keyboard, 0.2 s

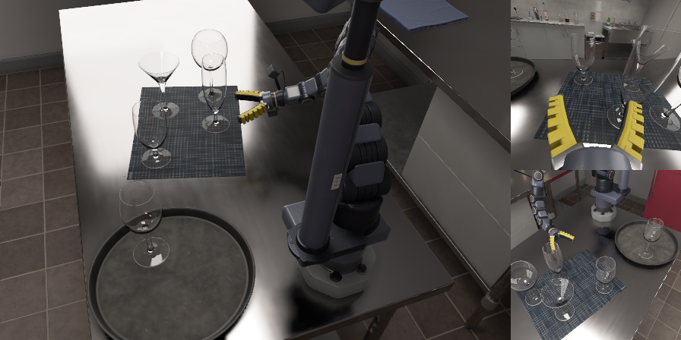R -13 718 917, -97 21 -11, -11 1 99, 72. Camera 846, 3 72 69, 100 -4 0

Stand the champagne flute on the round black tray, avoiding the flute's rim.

> d1 r1 w45 e6 j2 x1
